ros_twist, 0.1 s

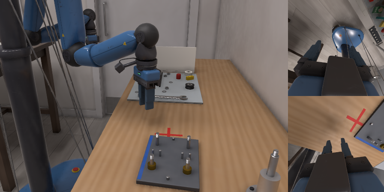R 242 -484 84, -1 -1 -100, 0 -100 1, 33. L 276 250 87, 0 0 -100, 0 -100 0, 94. Base. Camera -118 -1153 427, 43 82 -38, 89 -47 0

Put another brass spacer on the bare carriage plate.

right_twist: {linear: {x: 0.139, y: 0.256, z: -0.001}, angular: {x: 0.00, y: 0.00, z: 0.00}}
right_gripper: {position: 0.033}
left_twist: {linear: {x: 0.000, y: 0.000, z: 0.000}, angular: {x: 0.00, y: 0.00, z: 0.00}}
left_gripper: {position: 0.094}
cmd_vel: {linear: {x: 0.000, y: 0.000}, angular: {z: 0.00}}
